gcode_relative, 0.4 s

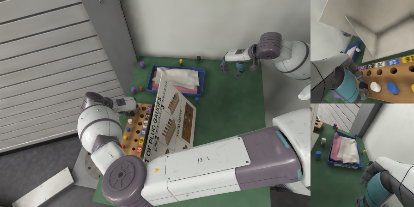R 442 -101 88, 0 -1 -100, 100 9 0, 36, tips 21 29 154, 30 86 154, 6 86 154. L 668 390 49, 17 -13 -98, 34 94 -6, 5, tips 23 -41 153, 25 -76 154, 9 -56 79. Base. Camera 122 564 945, 47 -27 -84, -68 -72 -14

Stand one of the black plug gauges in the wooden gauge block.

T2 G91 G1 X0.0 Y0.0 Z0.0 A0.0 B0.0 C0.0 S7.2
T2 M100 (thumb) -2.7 22.0 6.8
T2 M100 (index) -2.4 -21.7 7.5
